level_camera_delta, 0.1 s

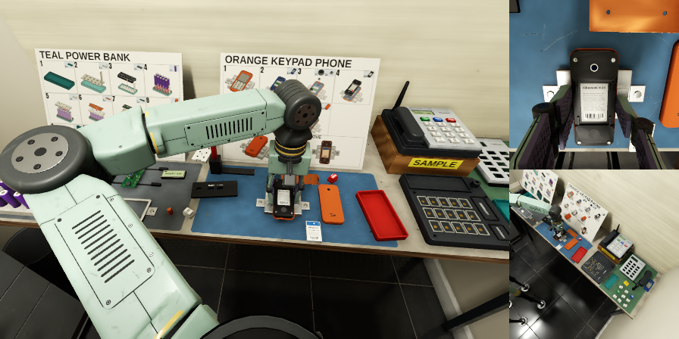R 72 475 386, 0 100 0, 100 0 -9, 48. Base. Head 4 45. Camera 1319, 0 71 70, 100 0 0

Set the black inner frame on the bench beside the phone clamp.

R500491500500500500487 B500500500 E499500
